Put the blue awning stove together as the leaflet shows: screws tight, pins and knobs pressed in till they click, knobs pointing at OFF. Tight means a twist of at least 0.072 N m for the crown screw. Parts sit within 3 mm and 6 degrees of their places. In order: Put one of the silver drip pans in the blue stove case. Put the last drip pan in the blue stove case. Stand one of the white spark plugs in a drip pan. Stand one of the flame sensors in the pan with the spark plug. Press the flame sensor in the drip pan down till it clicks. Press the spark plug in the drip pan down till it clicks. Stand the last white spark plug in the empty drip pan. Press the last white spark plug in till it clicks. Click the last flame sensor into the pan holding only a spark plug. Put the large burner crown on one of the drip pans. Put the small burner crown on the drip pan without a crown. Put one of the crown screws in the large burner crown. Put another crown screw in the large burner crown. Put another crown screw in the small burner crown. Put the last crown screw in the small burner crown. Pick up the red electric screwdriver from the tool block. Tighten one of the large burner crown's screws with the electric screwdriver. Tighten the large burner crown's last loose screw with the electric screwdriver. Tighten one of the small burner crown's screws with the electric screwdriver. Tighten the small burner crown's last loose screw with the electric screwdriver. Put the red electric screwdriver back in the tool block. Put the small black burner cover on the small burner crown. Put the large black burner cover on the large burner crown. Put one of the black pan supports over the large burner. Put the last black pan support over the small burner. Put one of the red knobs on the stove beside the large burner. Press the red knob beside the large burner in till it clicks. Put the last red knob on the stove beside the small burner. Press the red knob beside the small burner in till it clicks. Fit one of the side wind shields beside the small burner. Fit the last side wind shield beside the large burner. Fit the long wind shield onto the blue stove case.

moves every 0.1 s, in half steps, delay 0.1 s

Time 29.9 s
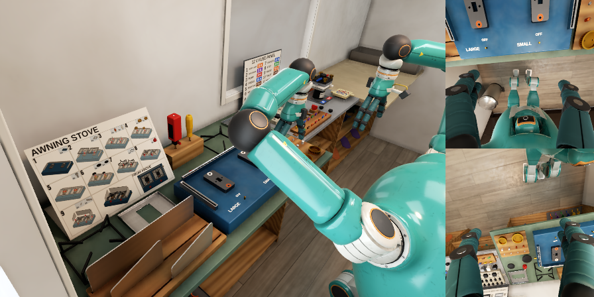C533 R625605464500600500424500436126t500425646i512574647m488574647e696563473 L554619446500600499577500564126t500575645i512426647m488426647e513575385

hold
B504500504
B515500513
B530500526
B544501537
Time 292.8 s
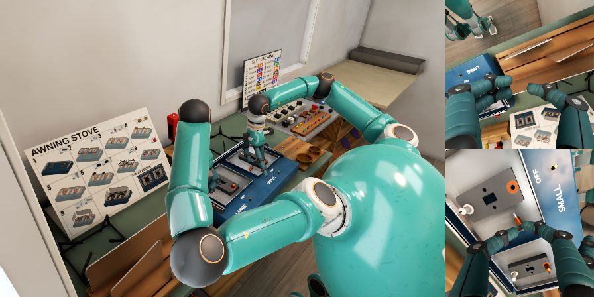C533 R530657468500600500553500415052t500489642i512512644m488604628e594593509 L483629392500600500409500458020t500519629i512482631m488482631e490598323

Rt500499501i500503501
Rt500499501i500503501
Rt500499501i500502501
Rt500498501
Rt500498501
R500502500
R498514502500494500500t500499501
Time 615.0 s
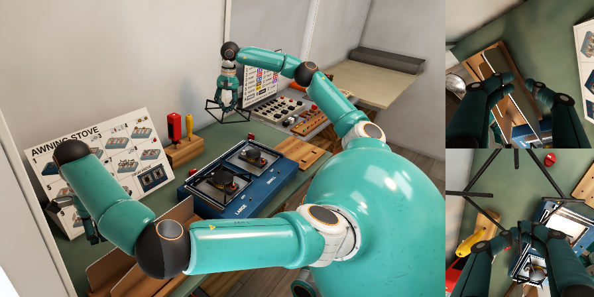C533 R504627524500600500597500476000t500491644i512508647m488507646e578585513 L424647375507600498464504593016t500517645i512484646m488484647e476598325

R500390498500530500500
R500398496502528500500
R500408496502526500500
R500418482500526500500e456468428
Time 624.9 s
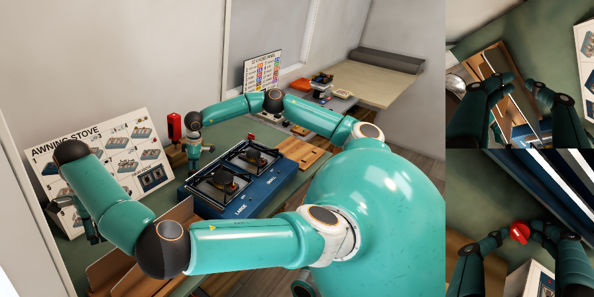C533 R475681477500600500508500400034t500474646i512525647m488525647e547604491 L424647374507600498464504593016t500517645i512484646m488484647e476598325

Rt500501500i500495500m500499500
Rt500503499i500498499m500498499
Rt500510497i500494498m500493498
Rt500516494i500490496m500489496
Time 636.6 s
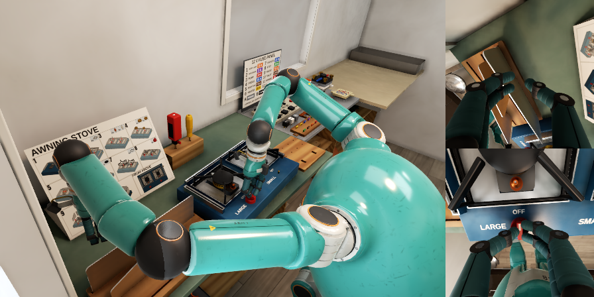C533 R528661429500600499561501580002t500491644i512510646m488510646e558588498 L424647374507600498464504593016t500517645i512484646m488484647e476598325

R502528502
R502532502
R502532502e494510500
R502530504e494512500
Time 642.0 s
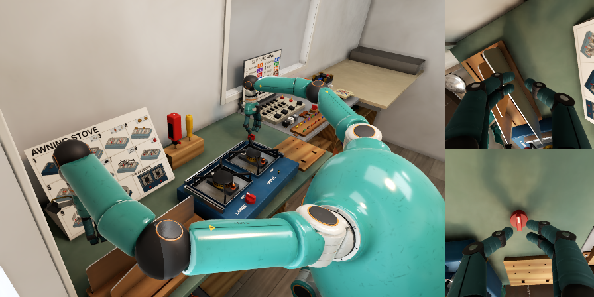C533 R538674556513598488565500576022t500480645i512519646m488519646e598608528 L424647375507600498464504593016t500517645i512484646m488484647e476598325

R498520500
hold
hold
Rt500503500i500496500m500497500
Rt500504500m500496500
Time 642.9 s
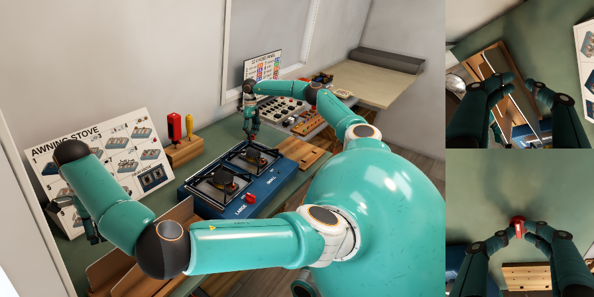C533 R538677556513598489564500577013t500485645i512515647m488514646e596610528 L424647374507600498464504593016t500517645i512484646m488484647e476598325

Rt500499500i500500499m500496500
Rm500496500
Ri500501500m500496500
Rm500496500
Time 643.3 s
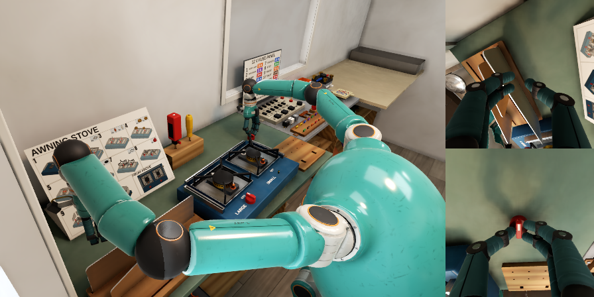C533 R538677556513598489564500577011t500484645i512514646m488510646e596610528 L424647374507600498464504593016t500517645i512484646m488484647e476598325

Rm500496500
Rm500495500
Rt500513495i500490497m500491496
Rt500526486i500480491m500482490
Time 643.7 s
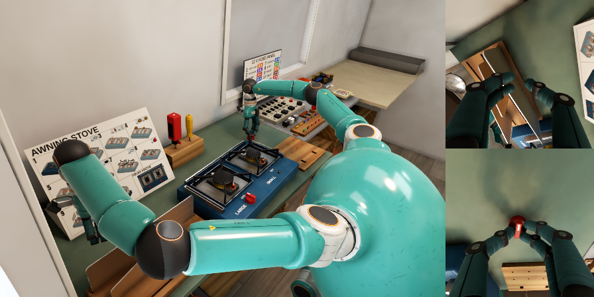C533 R538677556513598488564500577010t500484645i512515647m488506647e596610528 L424647374507600498464504593016t500517645i512484646m488484647e476598325

Rt500534478i500473486m500475484
Rt500532479i500476487
Rt500532480i500476487m500474484
hold
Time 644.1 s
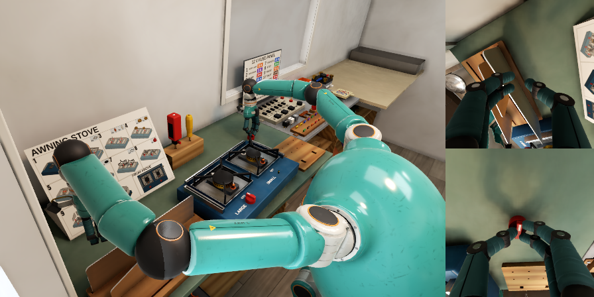C533 R538677556513598488564500577004t500488643i512511645m488506646e596610528 L424647374507600498464504593016t500517645i512484646m488484647e476598325

Rt500531481
R500498500
R502480492
R506460478
R512444454e536462502
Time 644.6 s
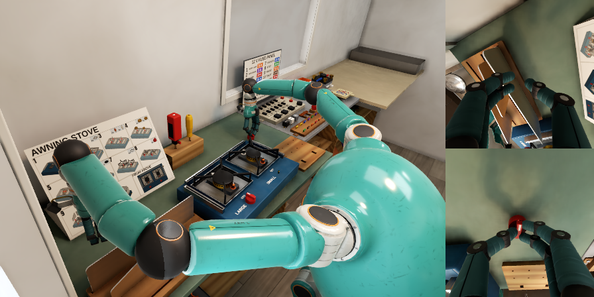C533 R538676555513598489564500577003t500488643i512511645m488506646e597609528 L424647375507600498464504593016t500517645i512484646m488484647e476598325

R518440434e546460502
R520436424498498500500e546464500
R520438420e542470498
R518434418e538472496
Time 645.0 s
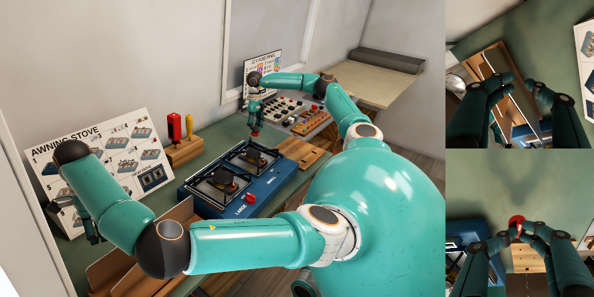C533 R542663542513599489564500577003t500488643i512511645m488506646e607601528 L424647374507600498464504593016t500517645i512484646m488484647e476598325

R520436420498498500500e530470494
R520438418e528476494
R522442414e524480494
R524454410m500473483e520482494
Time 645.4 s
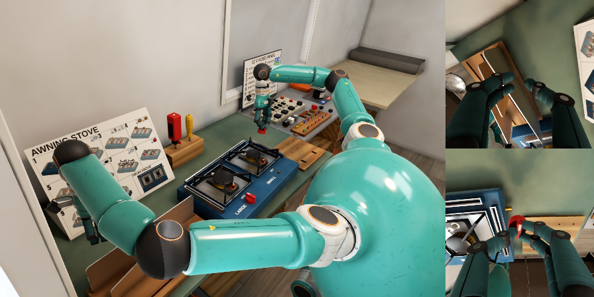C533 R547648525513599490562500578003t500488643i512511645m488506646e615595527 L424647374507600498464504593016t500517645i512484646m488484647e476598325

R522466406496498500500
R524478402
R524490400498498498500
R524496398498498498500
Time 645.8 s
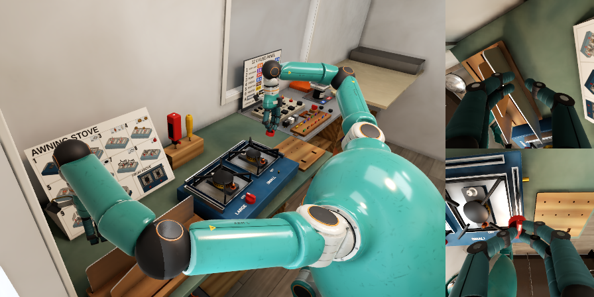C533 R553640504513599490562500579003t500488643i512511645m488506646e619592526 L424647374507600498464504593016t500517645i512484646m488484647e476598325

R524500400
R524504402498498500500e490484496
R522508410
R518516424
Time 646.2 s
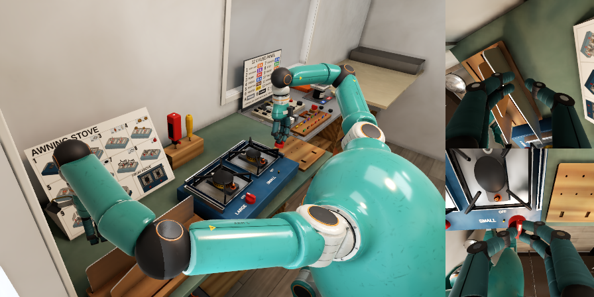C533 R559640483514599490561499580003t500488643i512511645m488506646e617589525 L424647374507600498464504593016t500517645i512484646m488484647e476598325

R514522440
R512524454498498500500
R510524462
R506514478
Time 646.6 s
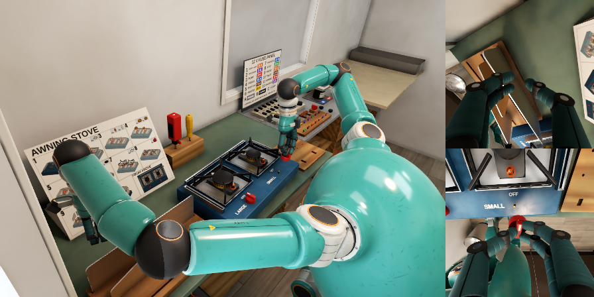C533 R563645469514599490560500580003t500488643i512511645m488506646e612588524 L424647375507600498464504593016t500517645i512484646m488484647e476598325

hold
Rt500530482i500475487
hold
hold
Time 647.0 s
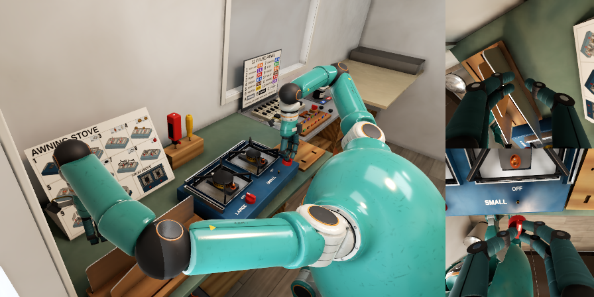C533 R564647466514598490560500580003t500488644i512511645m488506646e611588524 L424647375507600498464504593016t500517645i512484646m488484647e476598325

R488522508502500498500
R478544516506500498500
R476550520508498498500
R478546518508498498500e472510500
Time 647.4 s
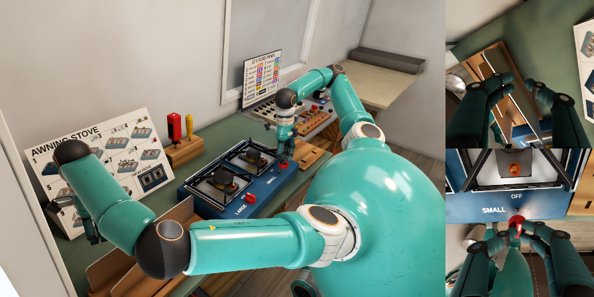C533 R561653468515599492559497580003t500488644i512511645m488506646e608590525 L424647375507600498464504593016t500517645i512484646m488484647e476598325

R488540510
R496530502i500476487m500472482
R500516500
Rt500531480m500474485
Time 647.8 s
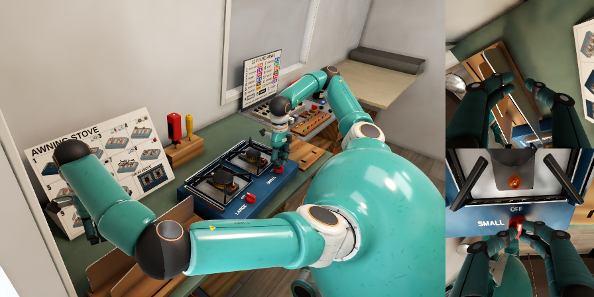C533 R558659470515599495559495581003t500488643i512511645m488506646e604592525 L424647374507600498464504593016t500517645i512484646m488484647e476598325

hold
hold
hold
R502510502
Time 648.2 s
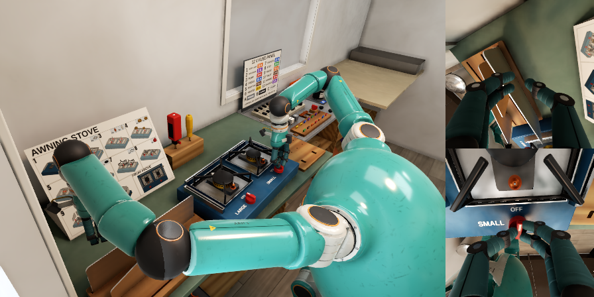C533 R558659470515599495559495581003t500489643i512511645m488507646e603592525 L424647374507600498464504593016t500517645i512484646m488484647e476598325

R500504502
hold
R500504498
hold
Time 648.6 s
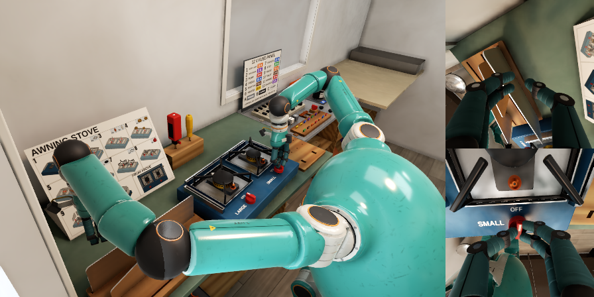C533 R558659470516599495559495581003t500489643i512511645m488507646e603592525 L424647374507600498464504593016t500517645i512484646m488484647e476598325

R502504496
hold
R504504498
R506504500
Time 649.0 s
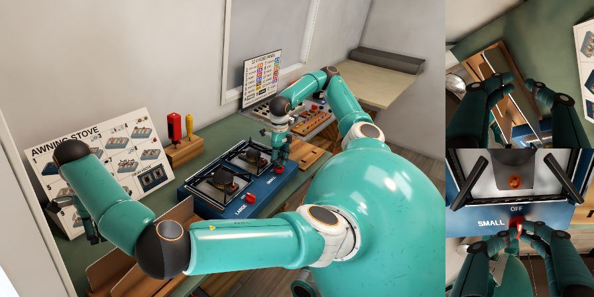C533 R558659470515599495559495581003t500489643i512511645m488507646e603592525 L424647375507600498464504593016t500517645i512484646m488484647e476598325

R506506502
R502506504
R500506506
R498506504
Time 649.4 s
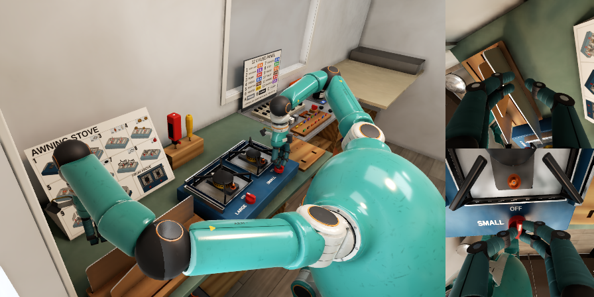C533 R558659470515599495559495581003t500489643i512511645m488506646e604592525 L424647374507600498464504593016t500517645i512484646m488484647e476598325

R498504502
R496504500
R496504498
R498504496
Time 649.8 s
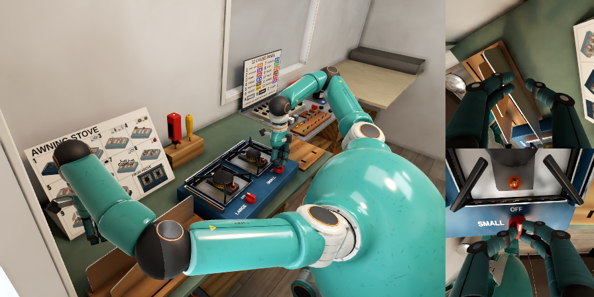C533 R558659470516599495559495581003t500489643i512511645m488507646e603592525 L424647374507600498464504593016t500517645i512484646m488484647e476598325

R502506494
R502510498
R502514502
hold
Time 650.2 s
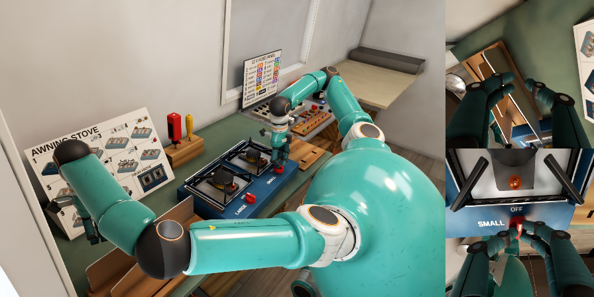C533 R558659470515599495559495581003t500489643i512511645m488507646e603592525 L424647374507600498464504593016t500517645i512484646m488484647e476598325

R504514500
hold
hold
R510496494
R516478490
